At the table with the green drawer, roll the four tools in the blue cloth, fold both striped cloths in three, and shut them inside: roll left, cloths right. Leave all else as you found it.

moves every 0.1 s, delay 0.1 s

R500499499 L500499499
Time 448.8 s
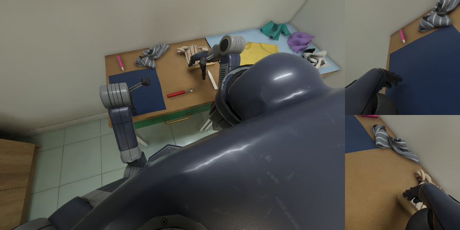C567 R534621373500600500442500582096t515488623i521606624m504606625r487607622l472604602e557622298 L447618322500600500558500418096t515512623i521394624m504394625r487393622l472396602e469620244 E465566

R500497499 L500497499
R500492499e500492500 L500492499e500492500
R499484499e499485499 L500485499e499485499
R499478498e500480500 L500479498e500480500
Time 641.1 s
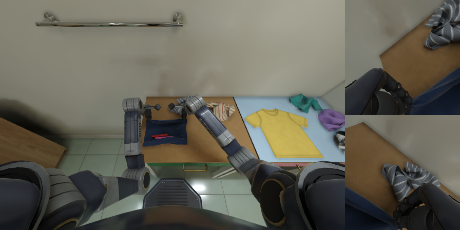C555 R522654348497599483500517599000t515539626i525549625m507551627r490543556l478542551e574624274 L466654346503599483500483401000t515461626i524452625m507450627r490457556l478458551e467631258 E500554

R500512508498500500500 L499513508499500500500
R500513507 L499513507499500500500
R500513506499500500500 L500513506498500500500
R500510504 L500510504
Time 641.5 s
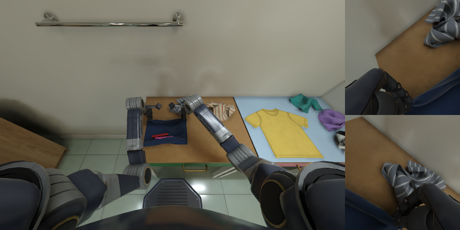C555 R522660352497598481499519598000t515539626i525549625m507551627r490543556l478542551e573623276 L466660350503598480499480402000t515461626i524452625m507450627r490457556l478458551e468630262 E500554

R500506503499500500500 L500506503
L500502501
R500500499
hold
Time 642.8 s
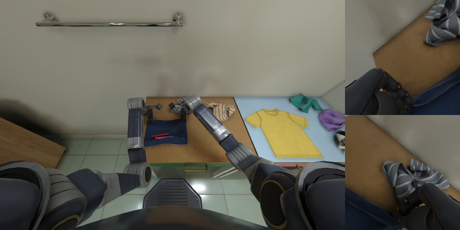C555 R522663353497598479499521598000t515539626i525549625m507551627r490543556l478542551e572623277 L466662351503598480499480402000t515461626i524452625m507450627r490457556l478458551e468630263 E500554

Rt500494498i500513501m500510498r500498508l501498507 L500500501t500506499i500488501m500489499r501503505l501502506
R499500501t500491498i500515501m500511499r500498507 L500500502t500510499i501485501m500488499r500501505l501502506
R499501501t500489499i499511500m500510500l500499504 L500501502i499489500
R500501501t500494500m500505500r500500502l500500502 L500501502t500505500r500500502l500501503
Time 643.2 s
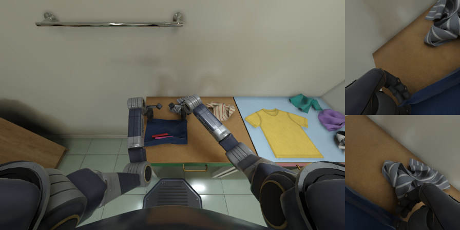C555 R521663353497598479499521598012t515534624i525562626m507561625r490540564l479539558e572622278 L466663352503598480499480402013t515467624i525439626m506439625r490460562l479460557e468629263 E500554

Ri499500499m500501500r500500502l500500502 L500501502i499499499r500500502l500500502
R500500500 L500501501r500500502
R500501500 L500500501r500500502
Lr500500502
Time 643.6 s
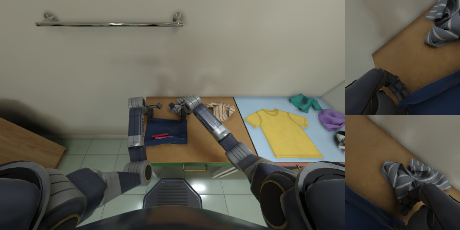C555 R521664354497598479499521598018t515530624i523563625m507563625r490540566l479539560e572622278 L466664353503598479499479402018t515470624i524437625m506437625r490459564l478461560e469629264 E500554

hold
L499500499
hold
hold
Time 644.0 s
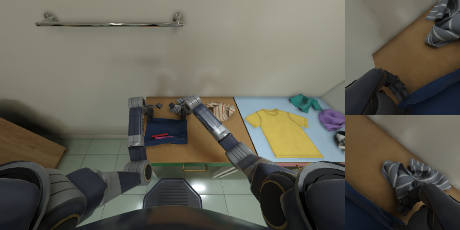C555 R522664354497598479499521598018t515530624i523563625m507563625r490540566l479539560e572622278 L466664354503598480499480402018t515470624i524437625m506436625r490459566l478461560e469629264 E500554

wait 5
R500498500 L500497499
R500496500 L500495500
R500493500 L500492501
R501490499 L499490502
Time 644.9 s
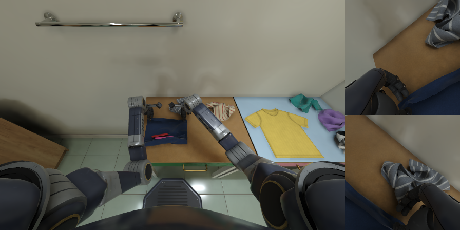C555 R522663354497598479499521598018t515530624i523563625m507563625r490540566l479539560e572622278 L466662354503598479499479402018t515470624i524437625m506436625r490459566l478461560e469629265 E500554

R501488499 L500488501
R501488499 L501487498
R502488496502500500500 L503486492502500501500
R504487491503500499500e506501496 L505485486504500501500
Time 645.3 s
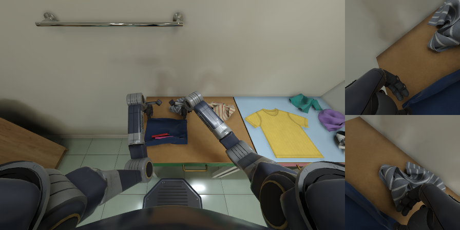C555 R522658354497598479499521598018t515530624i523563625m507563625r490540566l479539560e572621279 L466658354503598480499480402018t515470624i524437625m506436625r490459566l478461560e469628266 E500554

R506487486504500499500 L506485481505500501500
R508486483505500499500 L507485479506500501500
R508487480505500498500 L507487478506500501500
R508488480505500498500 L507490477505500501500
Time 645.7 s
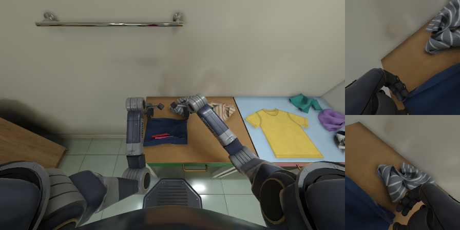C555 R525652348498599487499513599018t515530624i523563625m507563625r490540566l479539560e575624274 L469651346501599489500489401018t515470624i524437625m506436625r490459566l478461560e467631258 E500554

R508492479505497499500 L507494476504500501500
R508495478504495499500 L506497474503500500500
R507497477504494500500 L506499474502500500500
R507499477504493500500 L506500474502500500500
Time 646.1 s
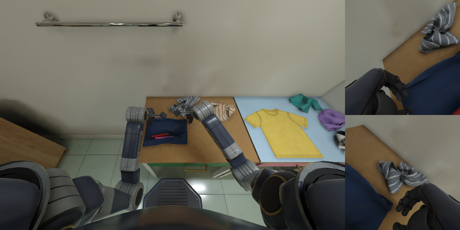C555 R528649341500600493496507600018t515530624i523563625m507563625r490540566l479539560e575629263 L471648337500600495500495400018t515470624i524437625m506436625r490459566l478461560e461635247 E500554

R507500477503493500500e490510464 L506500475503500500500
R506500479503493500500 L505500477503500500500
R505500485502495500500 L503500483
R502499491501497500500 L502500489501500500500
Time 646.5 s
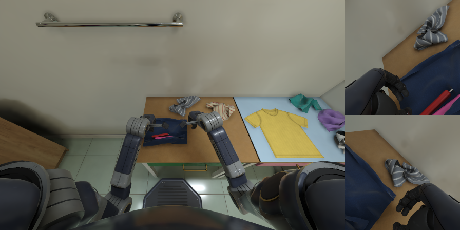C555 R532649331500600500484500599018t515530624i523563625m507563625r490540566l479539560e570634246 L474649326500600499500499400018t515470624i524437625m506436625r490459566l478461560e451636237 E500554

R501500496
R501500498 L501500499
hold
hold
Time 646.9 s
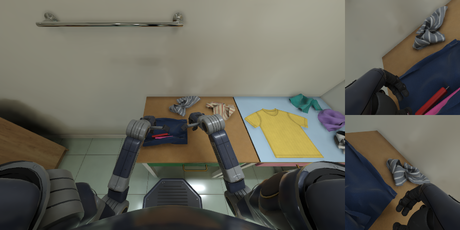C555 R532649329500600500483500598018t515530624i523563625m507563625r490540566l479539560e566635242 L475649324500600500500500400018t515470624i524437625m506436625r490459566l478461560e448636235 E500554

hold
hold
hold
R499499499
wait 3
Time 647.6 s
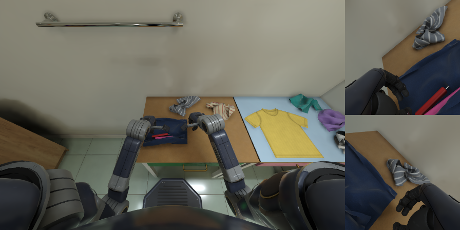C555 R532649329500600500483500598018t515530624i523563625m507563625r490540566l479539560e566635242 L475649324500600500500500400018t515470624i524437625m506436625r490459566l478461560e448636235 E500554

R497502497500501500500t500499500i500502500m500502500 L497502496t500502500i500498500m500498500
R493505495500503501500 L494505494500500499500
R488507493500504501500 L491507492
R485508492500505501500t500499500 L488508490500500499500
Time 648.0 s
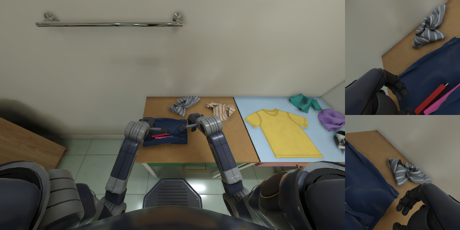C555 R530650328499600500486500599020t515529624i523565625m507565625r490540566l479539560e564635240 L473650323501600500500500400022t515471624i524435625m506435625r490459566l478461560e446635233 E500554

R485510491500506501500 L488510489500500498500
R485510491500506501500 L488510489
R485510491500506501500 L488510489500500499500
R486510492500506501500 L489510490
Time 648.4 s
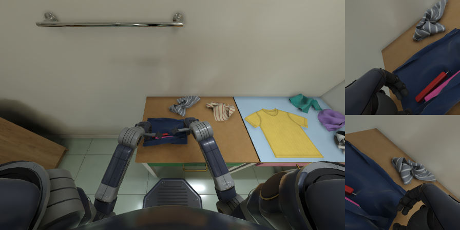C555 R524654325498600500493500600021t515529624i523565625m507565625r490540566l479539560e557636235 L468654319502600500500500400022t515472624i524435625m506435625r490459566l478461560e439634227 E500554

R490509494501504501500 L492509492500500499500e485495489
R494509496501502500500 L496508495
R498508498500501500500 L498508498
R500508499 L500508499
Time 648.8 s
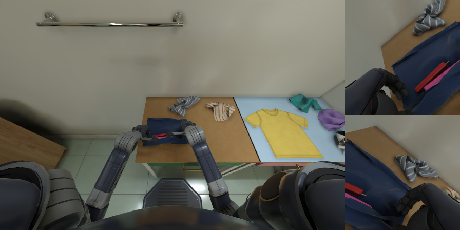C555 R519659323497600500500500600021t515529624i523565625m507565625r490540566l479539560e551635229 L465659316504600500500500400022t515472624i524435625m506435625r490459566l478461560e433631222 E500554

R501508499 L501507499
R501507498 L501507499
R500507499 L500507499
R500507499 L500506499
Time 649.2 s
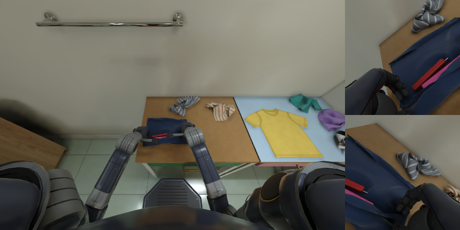C555 R519662322497600500500500600021t515529624i523565625m507565625r490540566l479539560e548634226 L465662316504600500500500400022t515472624i524435625m506435625r490459566l478461560e432631220 E500554

R500506499 L500505499
R500504499 L500504499
hold
R501500499
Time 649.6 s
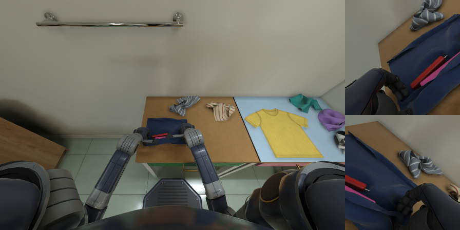C555 R519665322497600500500500600021t515529624i523565625m507565625r490540566l479539560e547634225 L465665316504600500500499400022t515472624i524435625m506435625r490459566l478461560e431631220 E500554

hold
hold
Rt500504500i500497500m500496500 Lt500495500i500503500m500504500
Rt500505500i500496500m500495500 Lm500505500
R500499500t500505500m500495500 Lt500495500i500504500m500505500
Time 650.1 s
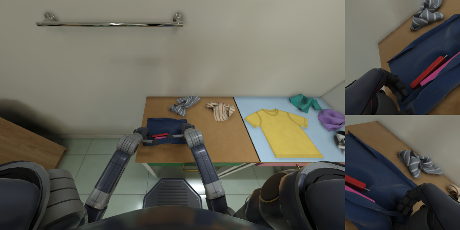C555 R519665322497600500500500600020t515529624i523564625m507564625r490540566l479539560e546634225 L465664316504600500500500400021t515471624i524435625m506435625r490459566l478461560e431631220 E500554

Rt500504500i500496500m500495500 Lt500496500i500504500m500505500
Rt500504500i500496500m500495500 Lt500496500m500505500
Rt500504500i500496500m500495500 Lt500496500i500504500m500505500
Rt500504500i500496500m500495500 Lt500496500i500504500m500505500
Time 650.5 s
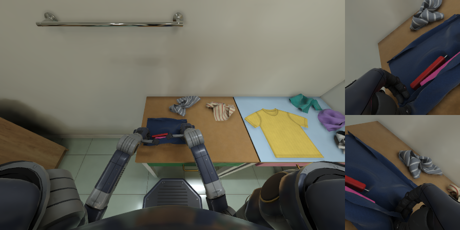C555 R519665323497600500500500600008t515535624i524559625m507558625r490540566l479539560e547634225 L465664316504600500500500400009t515465624i524440625m506442625r490459566l478461560e431631220 E500554

Rt500504500i500496500m500495500 Lt500496500i500504500m500505500
Rt500504500i500495500m500494500 Lt500495500i500504500m500505500
Rt500505500i500495500m500494500 Lt500495500i500504500m500505500
Rt500506500i500495500 Lt500495500i500504500m500505500
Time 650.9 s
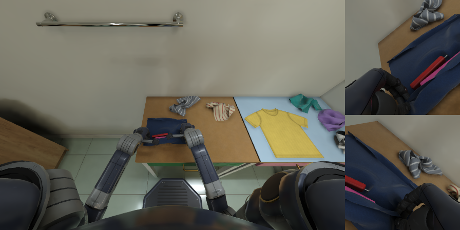C555 R519665323497600500500500600000t515539625i524554625m507552626r490540566l479539560e547634225 L465664316504600500500500400000t515460625i524445625m506448625r490459566l478461560e431631220 E500554

Rt500507499i500495499 Lt500495500i500505500
Rt500505498i500497499m499495498 Lt500494499i500505499
Rt500510496i499496498m499493496r500500499l500500499 Li499506499
Rt501514496i498494498m498491496r500500497l500500497 Lt500492498m499505498
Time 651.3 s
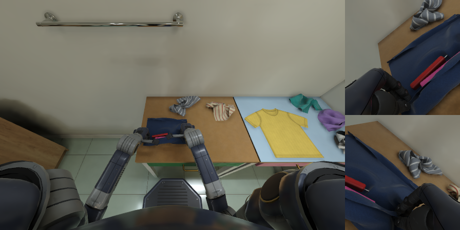C555 R519665323497600500500500600000t515539626i525551626m507551627r490540566l479539560e547634225 L465664316504600500500500400000t515459626i524447626m507451627r490459566l478461560e431631220 E500554

Rt501514496l501500497 Lt500487496i498507498m499507497r500500497l501500498
Rr500500497 Lt501486496
Rr500500497l501501498 Lr500500497l501500497
Rl500500498 Lt501486496i498506498r500500497
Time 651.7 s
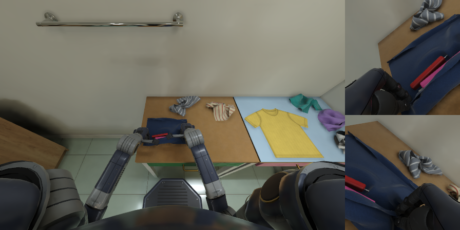C555 R519665323497600500500500600000t515539626i525551626m506549627r490540563l479539557e547634225 L465664316504600500500500400000t515458626i525450626m507452626r490459564l479460558e431631220 E500554

Rr500500497l500500498 Ll501500498
Rr500500497l500500498 L500500500r500500497l500500498
Rl500501498 Ll500500498
Rr500501497l500501498 Lr500500497l500500498
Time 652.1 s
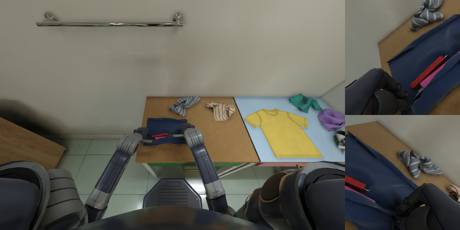C555 R519665323497600500500500600000t515539626i525551626m506549627r490540560l479540554e547634225 L465665316504600500500500400000t515458626i525450626m507452626r490460561l479460556e431631220 E500554

Rl500501498 L501499499l500499498
Lr500499498l500499498
R500500500r499501499l500501499 Lr500499498l500499498
Rl500501499e498499500
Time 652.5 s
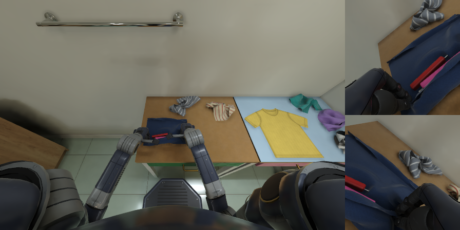C555 R519665323497600500500500600000t515539626i525551626m506549627r490541557l478541552e547634225 L465665316504600500500500400000t516458626i525450626m507452626r490460558l479460553e431631220 E500554

Rr500501499 Lr500499499l500499499
Rr500502499 Ll500499499
Lr499499499
Lr499499499
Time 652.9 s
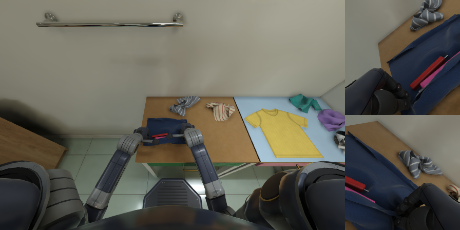C555 R519665323497600500500500600000t515539626i525551626m506549627r490542556l478542551e546634225 L465665316504600500500500400000t515458626i525450626m507452626r490458556l478458551e431631220 E500554

hold
Lr500499500
R501498498 L500498499
R501496498 L500497499
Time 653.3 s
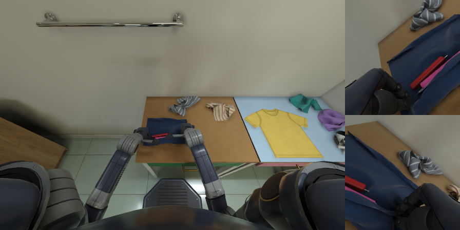C555 R519665323497600500500500600000t515539626i525551626m506549627r490543556l478542551e546634225 L465665316504600500500500400000t515458626i525450626m507452626r490457556l478458551e431631220 E500554

R500494497 L500495499
R500492497 L500493498
R500491496 L500493497
R501491496 L501493498
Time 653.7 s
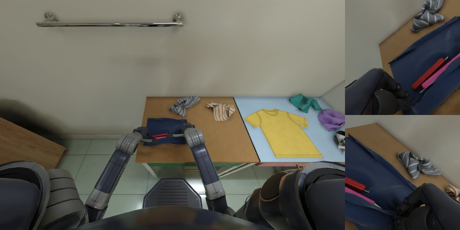C555 R519663322497600500500500600000t515539626i525551626m506549627r490543556l478542551e546634225 L465663316504600500500500400000t516457626i525450626m507452626r490457556l478458551e432631220 E500554

R500492494 L501493497
R500493492 L500493495
R500493491 L500493493
R500494490 L500493493
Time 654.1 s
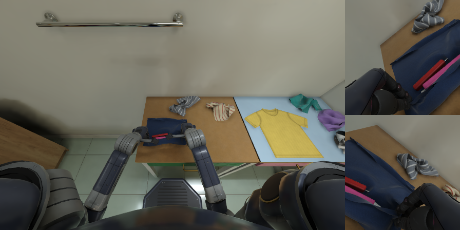C555 R519659319497600500500500600000t515539626i525551626m506549627r490543556l478542551e545633223 L465659314504600500500500400000t516457626i525450626m507452626r490457556l478458551e431631220 E500554

R501493490 L500494493
R501493490 L501494493
R501495492 L501495494
R500496494 L500496495
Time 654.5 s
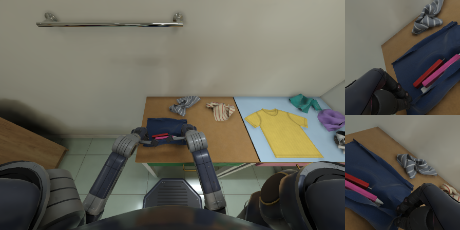C555 R519656315497600500500500600000t515539626i525551626m506549627r490543556l478542551e542632219 L465657312504600500500500400000t516457626i525450626m507452626r490457556l478458551e430630219 E500554

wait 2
L501500499
R501500499
hold
L500499499
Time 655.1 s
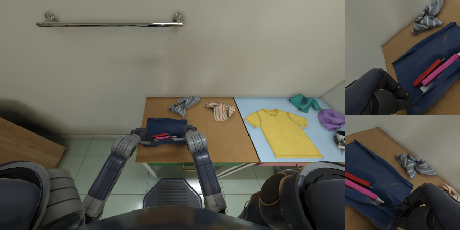C555 R519656314497600500500500600000t515539626i525551626m506549627r490543556l478542551e541631217 L465656311504600500500500400000t516457626i525450626m507452626r490457556l478458551e429629218 E500554

hold
hold
hold
hold
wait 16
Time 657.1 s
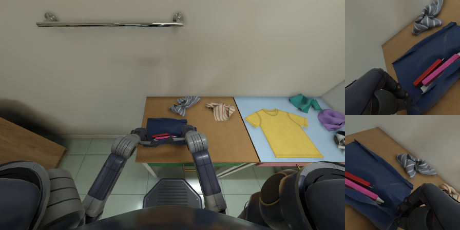C555 R519656314497600500500500600000t515539626i525551626m506549627r490543556l478542551e541631217 L465656311504600500500500400000t516457626i525450626m507452626r490457556l478458551e429629218 E500554

hold
hold
hold
hold
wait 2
